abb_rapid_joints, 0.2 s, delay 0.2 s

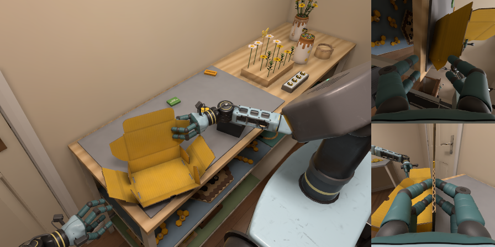R joints 28 45 -37 88 -46 45 -172, 555 -109 149, 36 93 -10, 93 -37 -7, 0, tips 19 -5 129, 19 7 130, -19 6 130, -19 -6 131. L joints 56 53 -80 55 -21 79 -109, 511 246 60, 4 -95 -30, 10 -29 95, 54, tips 19 35 131, 19 -35 131, -19 -35 131, -19 35 131. Torso joints 678. Base. Camera 40 360 846, 51 -52 -69, -72 -70 0
T_ROB_R: MoveAbsJ [28.0,44.6,-36.9,88.0,-45.7,45.3,-172.3], vmax, fine, tool0;
T_ROB_R: g_MoveTo 0.0;
T_ROB_R: Set_thumb [19.0,-4.9,129.1];
T_ROB_R: Set_index [18.6,7.0,130.1];
T_ROB_R: Set_middle [-18.6,6.4,129.7];
T_ROB_R: Set_ring [-18.6,-5.5,130.7];
T_ROB_L: MoveAbsJ [55.6,52.6,-79.7,54.8,-21.1,78.6,-109.2], vmax, fine, tool0;
T_ROB_L: g_MoveTo 54.1;
T_ROB_L: Set_thumb [18.6,34.9,130.8];
T_ROB_L: Set_index [18.6,-35.4,131.0];
T_ROB_L: Set_middle [-18.6,-34.9,131.1];
T_ROB_L: Set_ring [-18.6,34.8,130.7];
Set_torso [677.8];
Set_base [0.0,0.0,0.0];

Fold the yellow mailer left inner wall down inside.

T_ROB_R: MoveAbsJ [28.0,44.2,-36.9,87.3,-45.6,45.9,-172.6], vmax, fine, tool0;
T_ROB_R: g_MoveTo 0.3;
T_ROB_R: Set_thumb [18.8,20.5,111.1];
T_ROB_R: Set_index [18.6,-32.8,94.9];
T_ROB_R: Set_middle [-18.6,-32.2,95.7];
T_ROB_R: Set_ring [-18.6,35.8,93.2];
T_ROB_L: MoveAbsJ [54.8,54.7,-80.5,61.6,-19.5,73.0,-108.9], vmax, fine, tool0;
T_ROB_L: g_MoveTo 54.3;
T_ROB_L: Set_index [18.6,-35.7,131.0];
T_ROB_L: Set_middle [-18.6,-35.8,131.0];
T_ROB_L: Set_ring [-18.6,35.6,130.6];
